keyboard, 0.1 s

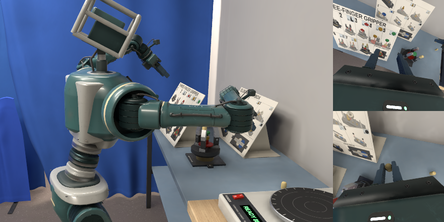R 361 389 1382, 55 71 44, 63 -1 -78, 19. L -3 214 1651, 67 70 24, 35 -1 -94, 50. Base. Camera 580, 1 23 97, 100 -3 0

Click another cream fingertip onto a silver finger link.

R> a20 r5 w10 x19
